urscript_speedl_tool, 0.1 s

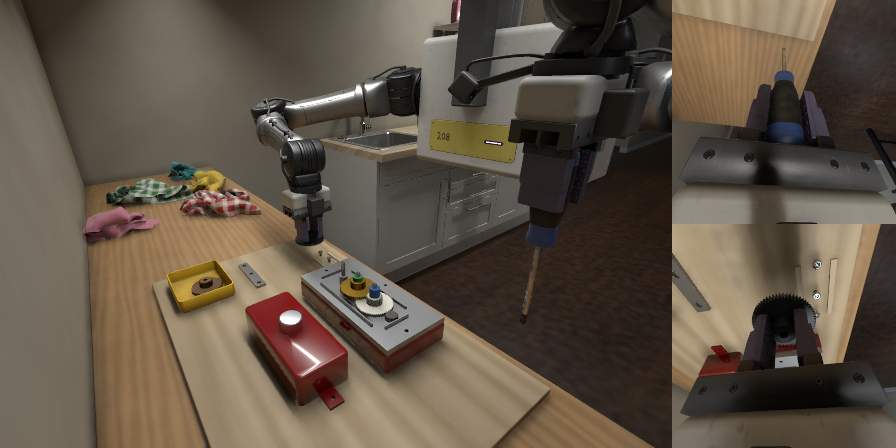R -72 326 709, 0 100 0, 82 0 57, 23. L 206 110 317, 0 100 0, 82 0 57, 29. Base. Camera 427, -1 40 92, 100 3 0

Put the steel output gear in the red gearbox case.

speedl(in_tool([-0.212, -0.035, -0.077, 0.00, 0.00, 0.00]), a=5) # right
rq_move(255) # right
speedl(in_tool([0.000, 0.000, 0.000, 0.00, 0.00, 0.00]), a=5) # left
rq_move(254) # left
set_base([0.000, 0.000, 0.00])
